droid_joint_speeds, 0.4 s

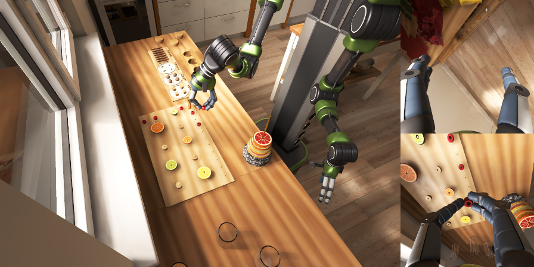R joints -28 38 98 -30 -105 -142, 615 7 1019, 2 6 -100, -91 42 1, 8, tips 0 -14 145, 12 9 147, -12 13 146. L joints 48 -14 115 -10 -112 -15, 289 477 717, 31 34 -89, -76 -47 -45, 126, tips 0 75 145, 12 -74 147, -12 -74 147. Torso joints 555. Base. Camera 959 524 1640, -33 -52 -79, -84 54 0

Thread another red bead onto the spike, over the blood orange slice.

[-0.28, 0.13, 0.10, 0.22, -0.08, -0.35, 1.00, 0.000, 0.000, 0.000, 0.000, 0.000, 0.000, 0.000, 0.000, 0.000, 0.00, 0.00, 0.00, 0.00, 0.00, 0.00, 0.00, 0.000, 0.000, 0.000, 0.000, 0.000, 0.000, 0.000, 0.000, 0.000, 0.000, 0.000, 0.000, 0.000]
